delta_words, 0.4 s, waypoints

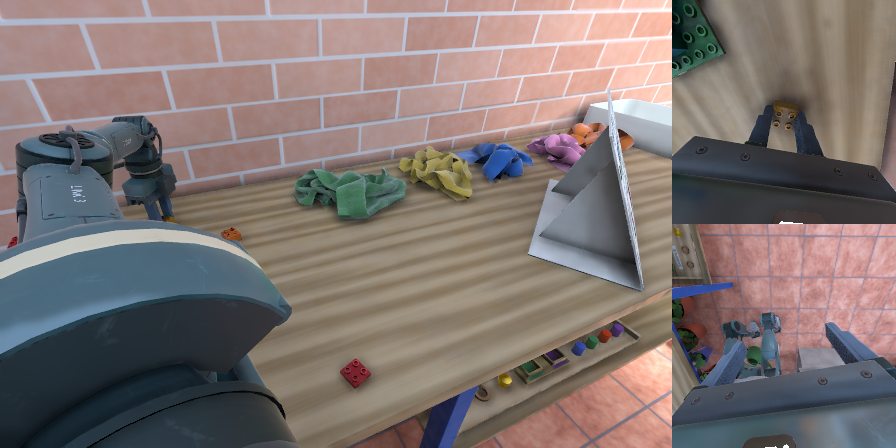R 420 168 -154, 0 100 0, 59 0 -81, 110. L -401 425 636, -1 100 1, 13 0 99, 30. Base. Head 54 34. Camera 445, 0 57 82, 100 0 0

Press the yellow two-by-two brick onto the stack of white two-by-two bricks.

L left 4 up 24 near 8 ccw 4 tipright 1 close 30 B500500500
